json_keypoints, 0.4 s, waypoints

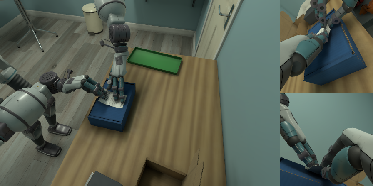R 638 -29 908, 86 -1 -51, 50 -14 85, 0, tips 21 46 153, 30 62 154, 5 64 153. L 702 92 855, 18 0 -98, -18 98 -3, 36, tips 73 -128 92, 37 -178 117, 6 -191 123. Base. Camera 915 -472 1529, -14 61 -78, 97 22 0
{"right": {"points": [534.0, -27.7, 969.1, 632.6, -27.8, 899.9, 642.5, -30.6, 917.0], "thumb": [20.7, 46.1, 152.8], "index": [29.9, 61.8, 154.1], "middle": [5.3, 63.9, 153.5]}, "left": {"points": [680.4, 91.9, 972.8, 697.0, 119.9, 853.9, 707.0, 64.4, 855.6], "thumb": [72.6, -127.8, 91.6], "index": [37.4, -178.3, 117.2], "middle": [6.4, -191.0, 123.4]}, "base": [0.0, 0.0, 0.000]}

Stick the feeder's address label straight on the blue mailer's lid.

{"right": {"points": [534.3, -27.8, 969.1, 632.7, -27.8, 899.6, 642.9, -30.7, 917.1], "thumb": [20.2, 49.2, 152.3], "index": [29.9, 59.8, 153.6], "middle": [5.9, 62.2, 152.8]}, "left": {"points": [680.5, 90.4, 968.5, 696.7, 120.0, 850.3, 705.9, 68.1, 850.3], "thumb": [72.6, -127.7, 91.7], "index": [38.5, -173.7, 123.3], "middle": [7.4, -188.1, 127.2]}, "base": [0.1, 0.0, 0.000]}
